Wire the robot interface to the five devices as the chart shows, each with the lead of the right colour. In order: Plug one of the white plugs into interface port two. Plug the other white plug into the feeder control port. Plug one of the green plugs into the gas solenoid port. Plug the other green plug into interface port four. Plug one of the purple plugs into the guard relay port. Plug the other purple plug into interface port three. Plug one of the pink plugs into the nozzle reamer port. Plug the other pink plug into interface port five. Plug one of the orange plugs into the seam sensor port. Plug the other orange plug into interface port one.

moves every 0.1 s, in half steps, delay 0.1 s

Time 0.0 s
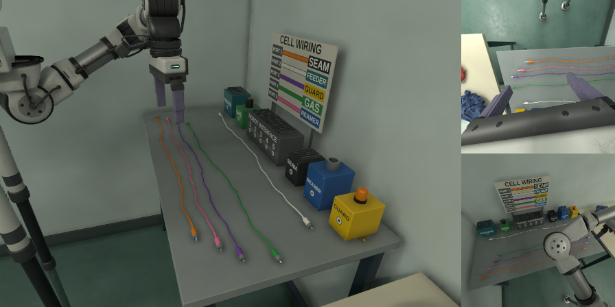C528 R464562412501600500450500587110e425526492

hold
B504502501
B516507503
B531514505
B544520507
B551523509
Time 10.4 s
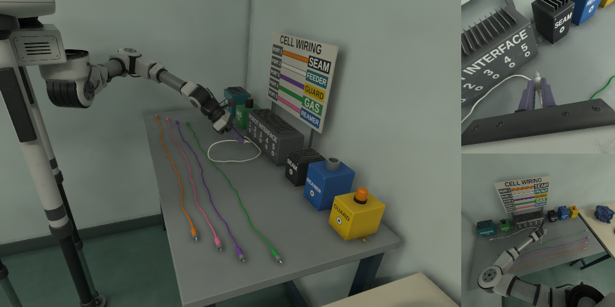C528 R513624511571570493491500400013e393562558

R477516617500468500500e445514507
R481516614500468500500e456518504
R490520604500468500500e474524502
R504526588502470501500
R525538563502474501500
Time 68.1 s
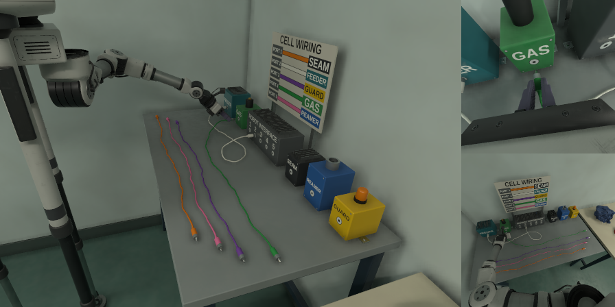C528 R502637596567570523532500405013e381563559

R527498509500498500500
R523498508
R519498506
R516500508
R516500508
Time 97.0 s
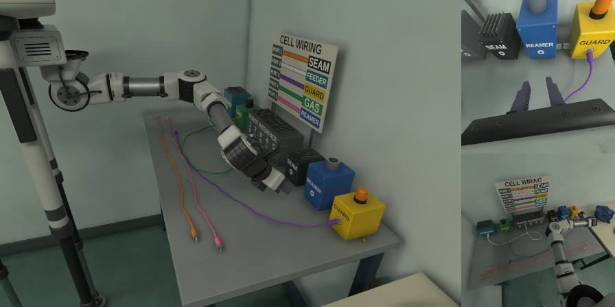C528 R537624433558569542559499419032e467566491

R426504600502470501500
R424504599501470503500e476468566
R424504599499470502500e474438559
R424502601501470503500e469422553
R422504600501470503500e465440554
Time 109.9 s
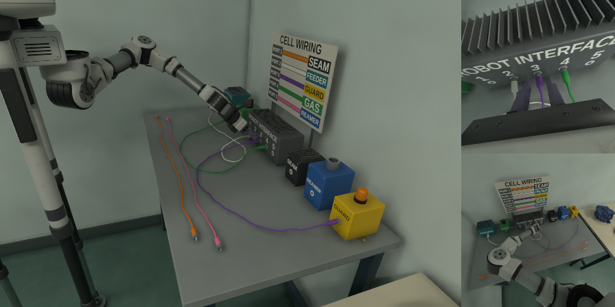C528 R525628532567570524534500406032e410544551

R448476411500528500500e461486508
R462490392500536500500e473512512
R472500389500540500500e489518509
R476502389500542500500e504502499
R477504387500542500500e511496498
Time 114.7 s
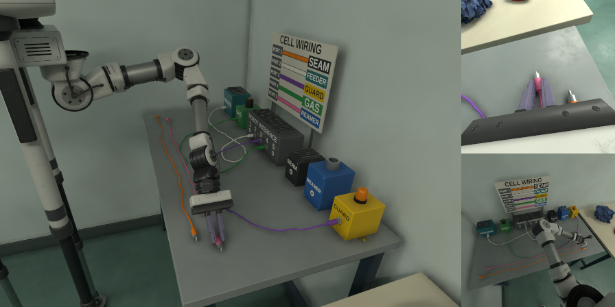C528 R494645394522570432405500469013e461552506

R500458500500496500500e492460497
R502430501500486500500e485460514
R505418504500476500500e479474531
R517422512501468498500e479492537
R527440520501464498500e483504532
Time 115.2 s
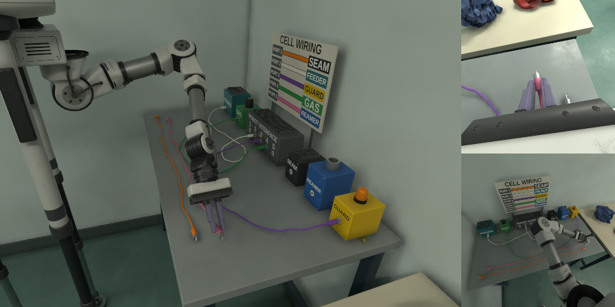C528 R494631394530570435409500458013e457545510

R539462528500460500500e489518528
R548476533500460500500e494522519
R552488539500460500500e496528518
R554494541500460500500e499530515
R555498542501460498500e502526507
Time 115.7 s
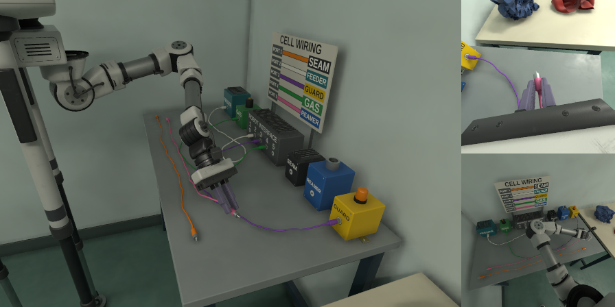C528 R505623402550570448428500430013e455550515

R556500540501460498500e504520499
R556504540501460498500e506518496
R555502542500460500500
R555504544500460500500
R555506544500460500500
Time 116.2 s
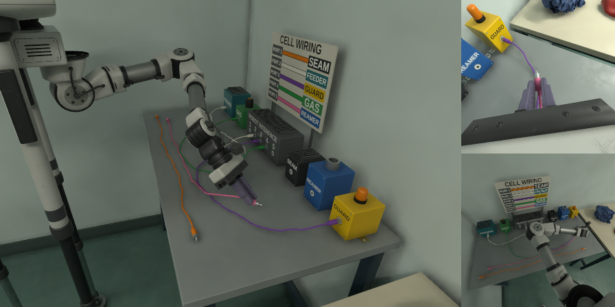C528 R519623413565569468457500410013e457555514

R555510542501460498500e515516482
R555512542501460498500e516514478
R555514542501460498500e514514477
R553520543502460501500
R555522544502462501500
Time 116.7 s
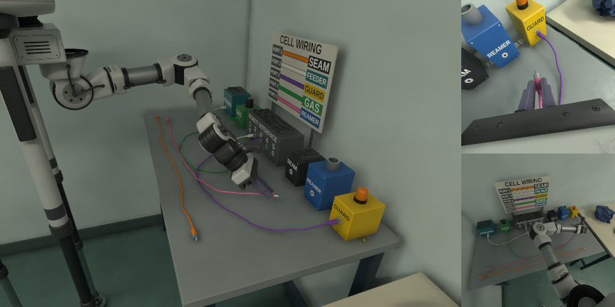C528 R533626423572569492490500401013e460560508

R554522541500462500500
R551526536500466500500
R549526531501470498500
R550526527501474498500
R551528524500476500500
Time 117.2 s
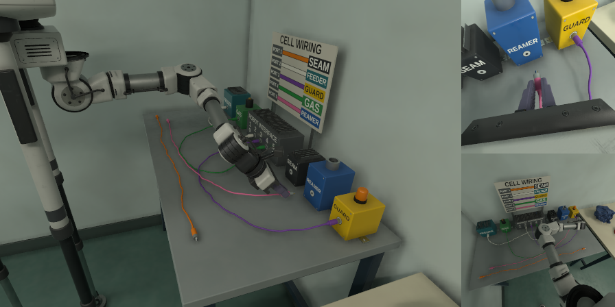C528 R546632433571569514519500402013e464566501

R547524518500480500500
R535520514500486500500e510512470
R518510508
R508502503500498500500
hold
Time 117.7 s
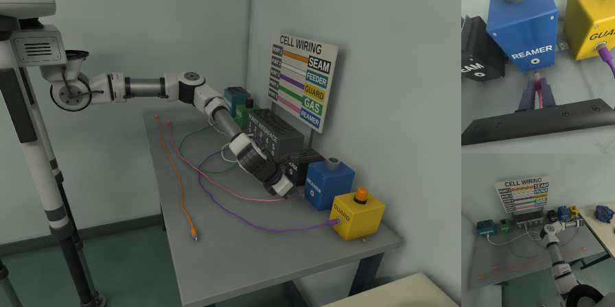C528 R555637436569569523532500405013e466569495

hold
hold
hold
hold
R512498502500498500500
R521494505500496500500
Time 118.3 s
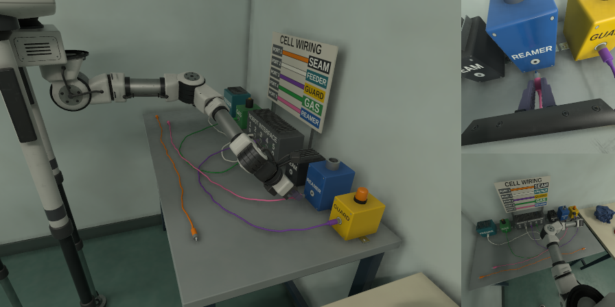C528 R556637436569569523532500405013e466569494

R523494506
R520496505
R518498504501500498500
R517498506
R517500506
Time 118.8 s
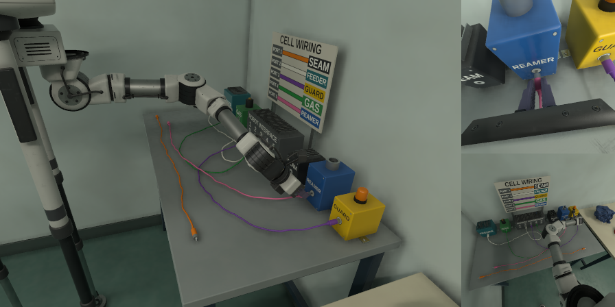C528 R561636437569568525534500406013e467570492

R519500506
R523500508
R525500508
R520500509
hold
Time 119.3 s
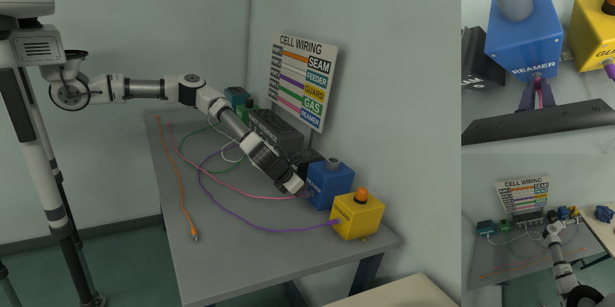C528 R562636438568569525534500406013e467570491

hold
hold
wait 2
R509500503
R504500501
R500500500
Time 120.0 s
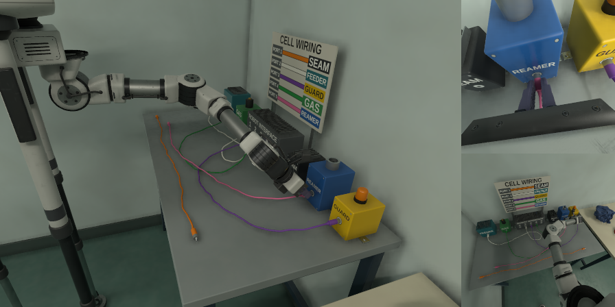C528 R562636438568569525534500406013e467570491

R498498499
hold
R498498499
hold
hold
hold
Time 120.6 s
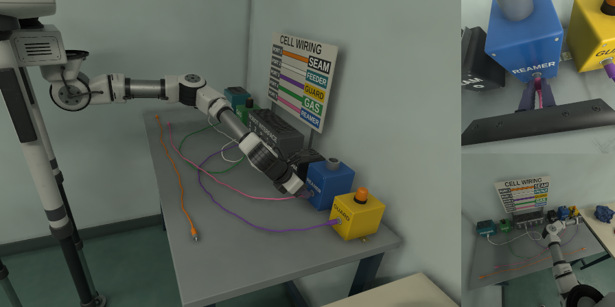C528 R562636438569568525534500406013e467570492

hold
R498498499500500500519
hold
hold
hold
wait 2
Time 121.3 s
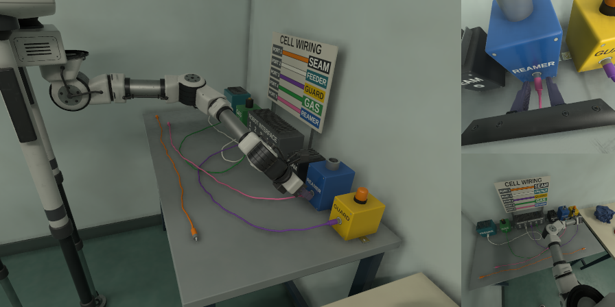C528 R562636438569568525534500406032e467570492

hold
hold
hold
hold
hold
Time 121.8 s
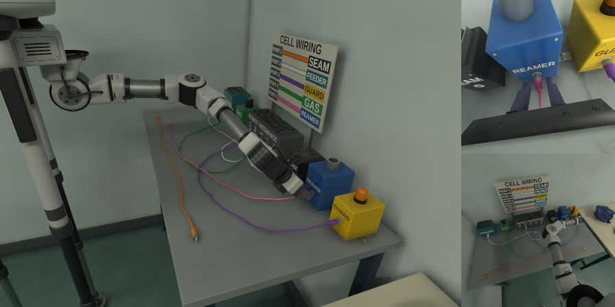C528 R562636438569568525534500406032e467570492

hold
hold
hold
R492482497
R481464494
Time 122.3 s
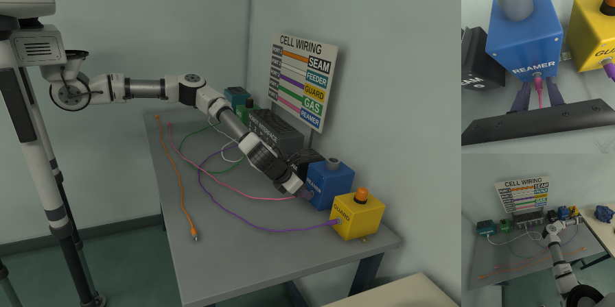C528 R562635438569568525534500406032e467570492

R458446488
R436448491500496500500
R420456517500490500500
R413474551500482500500e476466557
R414490579501476503500
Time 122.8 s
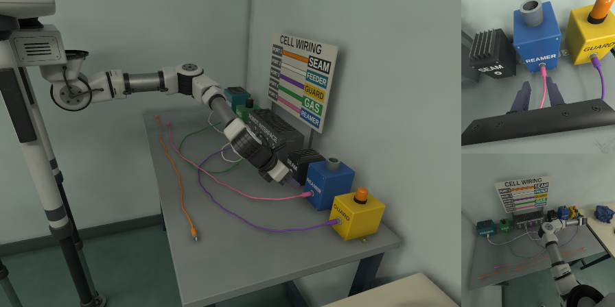C528 R546624440568568528539499408032e463561502

R419500591501472503500
R424502595499472502500
R424502595500472500500
R423502596502472501500
R423504596502472501500
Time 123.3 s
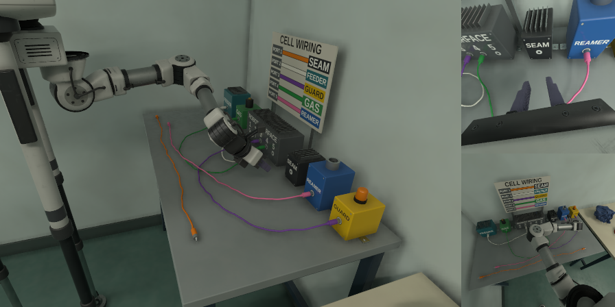C528 R526624463559568543559499419032e455559518

R423504596501472503500
R423504596499472502500e451490557
R422502594499472502500
R422502594500472500500
R422504594500472500500
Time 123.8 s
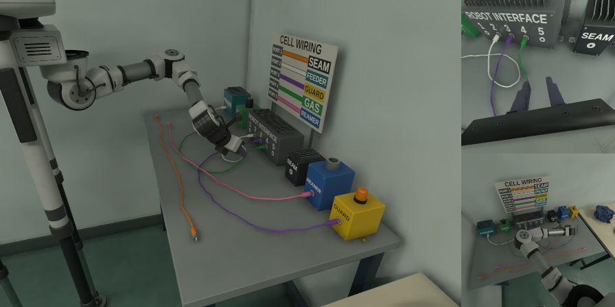C528 R507624487548569555576499435032e442557533

R424504595502472501500e435490554
R424504595501472503500e437460542
R424502593499472502500e435454537
R422502592499472502500
R422504592500474500500
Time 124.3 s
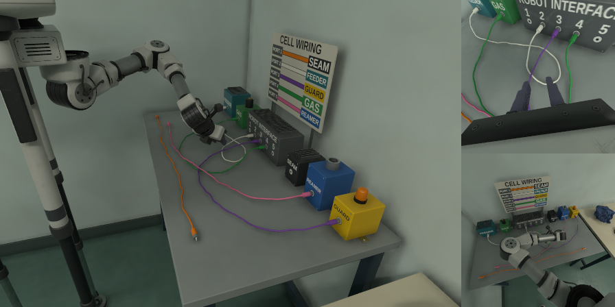C528 R489625511533569564589500454032e425550545

R424504595500474500500
R424502593500472500500
R425502591499472502500
R425502591501474503500e415482522
R424502593502474501500e409480520
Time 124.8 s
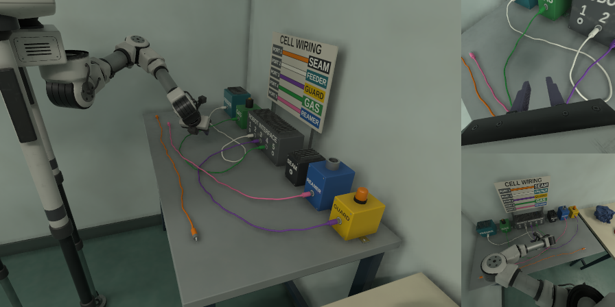C528 R470626535518569570597500476032e402548554

R422502592500472500500e409482514
R423502590500472500500
R423504590500474500500
R423504590500474500500
R423506590500474500500
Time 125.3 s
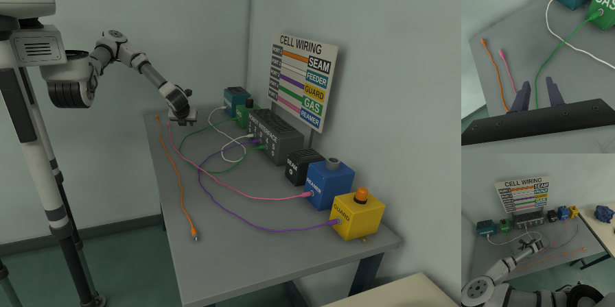C528 R450627558501569572600500499032e379544556

R425510591500474500500
R426516589500474500500e435496493
R429522586500474500500e448500493
R434524577500478500500
R450522559500484500500
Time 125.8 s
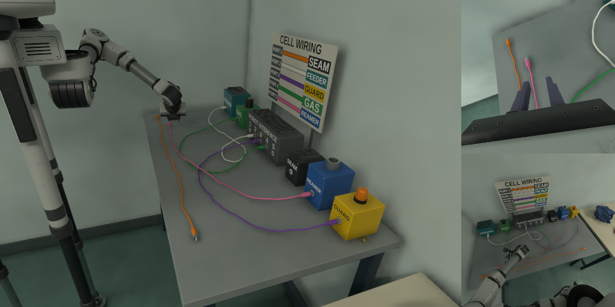C528 R432631580486569570598500520032e364544555

R466516539500488500500
R485508518
R494504506
hold
R500500500
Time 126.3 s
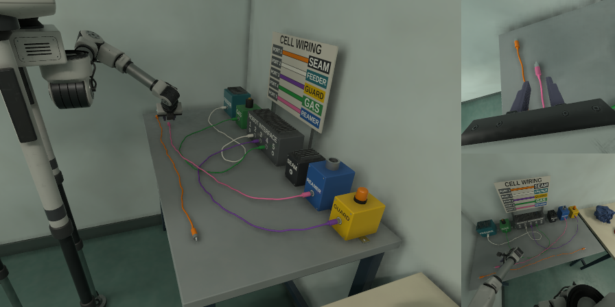C528 R428633586482570570597500526032e361546554

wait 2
R497508516
R490516535500498500500
R485526552
R485530556500498500500
R489532545
